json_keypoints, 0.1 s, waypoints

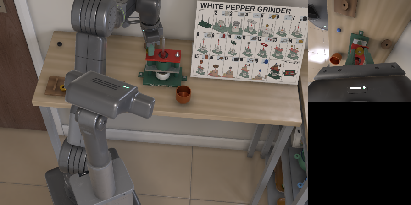R 421 -376 154, 0 -1 -100, 98 -18 0, 27. Base. Camera -630 86 1372, 54 -25 -80, -41 -91 1
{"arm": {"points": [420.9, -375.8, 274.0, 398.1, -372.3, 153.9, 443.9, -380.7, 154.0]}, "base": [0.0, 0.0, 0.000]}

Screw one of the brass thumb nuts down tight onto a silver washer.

{"arm": {"points": [421.2, -375.5, 274.5, 414.8, -367.9, 154.5, 428.0, -383.3, 154.5]}, "base": [-0.2, -0.9, 0.000]}
